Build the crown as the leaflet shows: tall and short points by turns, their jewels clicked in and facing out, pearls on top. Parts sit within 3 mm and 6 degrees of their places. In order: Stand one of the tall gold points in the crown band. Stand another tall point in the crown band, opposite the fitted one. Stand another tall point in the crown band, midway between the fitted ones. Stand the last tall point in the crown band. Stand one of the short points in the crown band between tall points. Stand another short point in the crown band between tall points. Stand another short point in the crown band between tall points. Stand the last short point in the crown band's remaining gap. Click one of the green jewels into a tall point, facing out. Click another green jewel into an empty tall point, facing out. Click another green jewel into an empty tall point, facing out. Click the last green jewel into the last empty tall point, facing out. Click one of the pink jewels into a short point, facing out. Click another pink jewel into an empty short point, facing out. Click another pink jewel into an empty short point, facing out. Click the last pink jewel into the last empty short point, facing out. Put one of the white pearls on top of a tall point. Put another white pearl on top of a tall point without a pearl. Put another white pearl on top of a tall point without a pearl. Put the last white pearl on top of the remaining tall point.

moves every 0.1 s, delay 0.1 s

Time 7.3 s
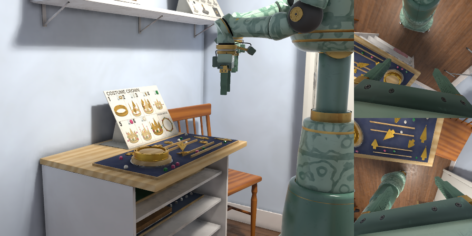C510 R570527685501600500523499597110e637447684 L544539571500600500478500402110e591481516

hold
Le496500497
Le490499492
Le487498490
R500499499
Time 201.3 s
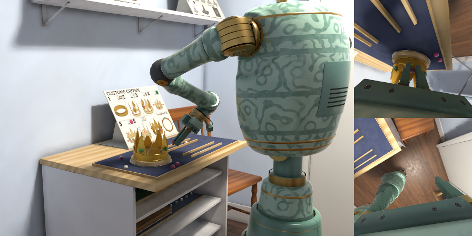C510 R624527707501600500575500567110e686496678 L500597620437576483527501404014e490523583

L492501497
L493500497
L492500498
L489500497
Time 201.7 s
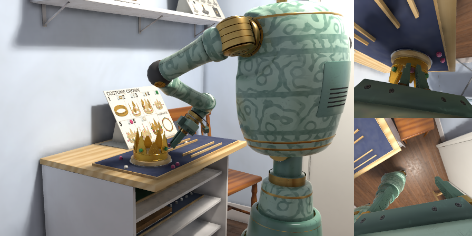C510 R624527707501600500575500567110e686495678 L496598619438576483527501404014e488524580

L488501496
L490501496
hold
hold
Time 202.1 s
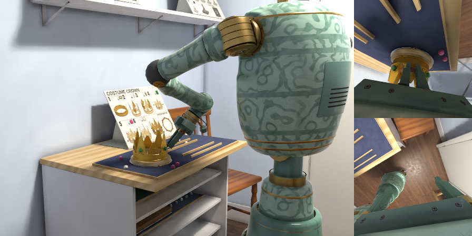C510 R625527707501600500575500566110e686495677 L494598618438577484527501404014e486523578

hold
hold
hold
L497501499
L501501500
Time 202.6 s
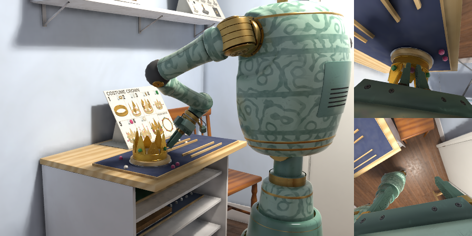C510 R625527707501600500575500567110e686496678 L494598618438577484527501404014e486523578

L505501501
L507501502
L506500501
L503500500
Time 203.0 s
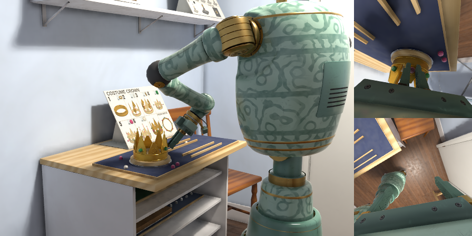C510 R624527707501600500575499567110e685496678 L495599619437576483527501404014e487524579

hold
hold
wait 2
L500500499
L497500498500500499511
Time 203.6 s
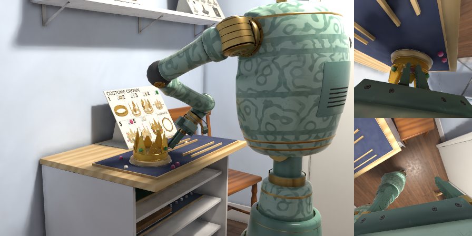C510 R624527707501600500575499567110e686495678 L495599619437576483527501404014e488524580

hold
L498500499
hold
L501498500
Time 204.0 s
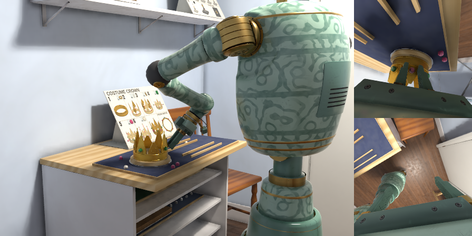C510 R624527707501600500575500567110e686495678 L494599618438577483527501404025e487524579

L506493501
L512488502502500499500
L515486498510496497500
L514487491519491493503
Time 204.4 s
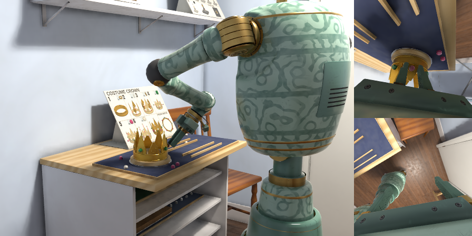C510 R624527707501600500575500567110e686495678 L497596619438577484527502404025e487522580

L509492486524488490500
L505498483527486488500
L503501481527484486500
L502501481527484485500
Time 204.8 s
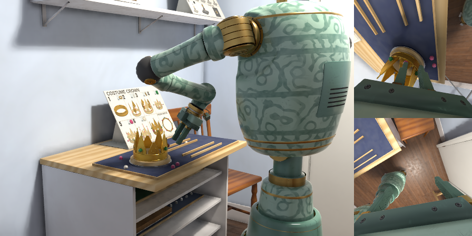C510 R624527707501600500575500567110e686495678 L502593613453588507548532418028e476521560

L501501482526484484500
L502502482525484482500
L502502483524485481500
L501502485523485480500
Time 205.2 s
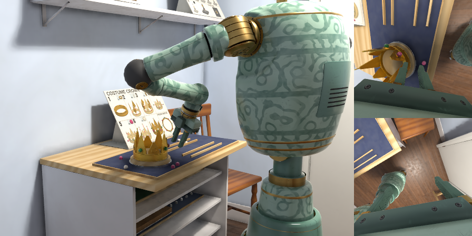C510 R624527707501600500575500567110e686495678 L502593606469591529572542445028e473522539

L501503487522485478500
L501504489521486477500
L500506492519487477500
L500507496517488478500
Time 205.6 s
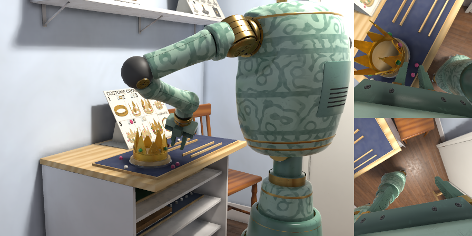C510 R624527707501600500575500567110e686495678 L503594600491582556595525480028e476518510

L500510499514491481500
L500513501510494485500
L500513502505497491500
L500512503502499497500
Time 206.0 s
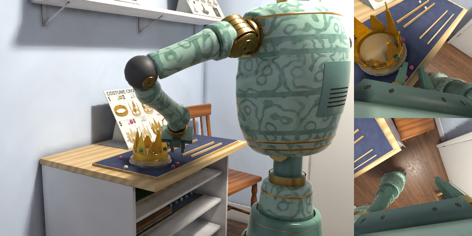C510 R624527707501600500575500567110e686495678 L503599600503571570600501494028e479520505

L500507503
hold
hold
L500500499
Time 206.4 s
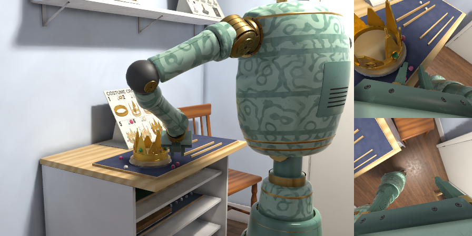C510 R624527707501600500575500567110e686495678 L503601601504571571600500495028e479522506

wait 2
L500503501
L500507503
L500510505
L500513505
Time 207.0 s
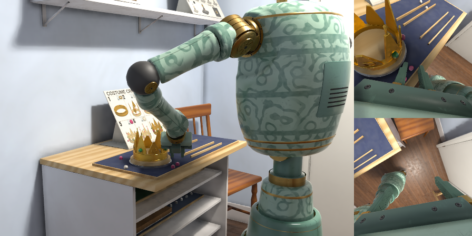C510 R624527707501600500575500567110e686495678 L503603601504571571600500495028e480523507

L500513505
L500512505
L500509503
L500505502
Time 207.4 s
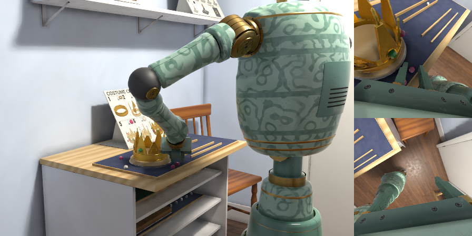C510 R624527707501600500575500567110e686495678 L503609604504571571600500495028e481528510

hold
hold
L500500499501500500472
hold
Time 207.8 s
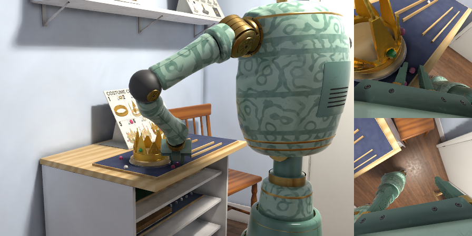C510 R624527707501600500575500567110e686495678 L503610604504571571600500495028e481529511

hold
hold
hold
hold
L500491500500499499500
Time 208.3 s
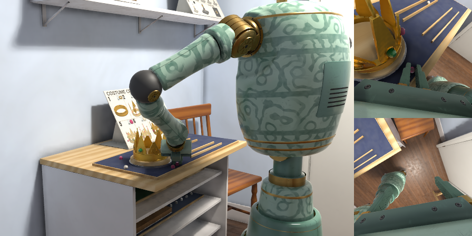C510 R624527707501600500575500567110e686495678 L503610604504570571600500495014e481529510

L500482500499497498500
L500478500499490491500
L500477499499482483500
L499480498499475478500
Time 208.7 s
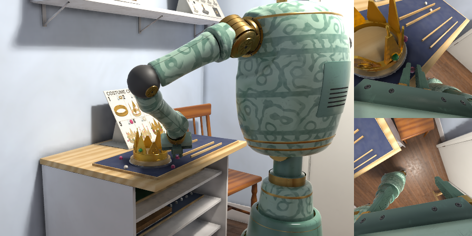C510 R624527707501600500575500567110e686495678 L503601604503571571599486510014e480524508

L498485498499472476500
L498489497500471475500
L496491496500470474500
L495492495501470474500
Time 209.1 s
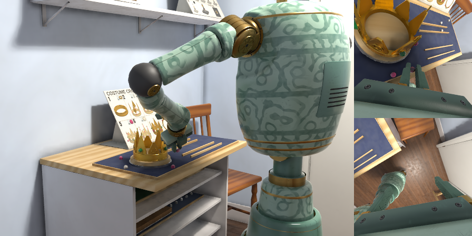C510 R624527707501600500575500567110e686495678 L502596603499571570578456545014e481524504

L495494494501471475500
L494495493501471475500
L493496492501470475500
L492497491502470475500
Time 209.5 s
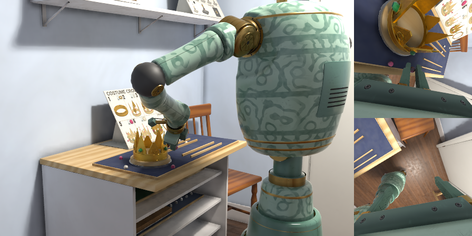C510 R624527707501600500575500567110e686495678 L499594600495571570529434569014e483523499

L491498491503470475500
L491498490503470475500
L491497490503471475500
L491497490503471475500
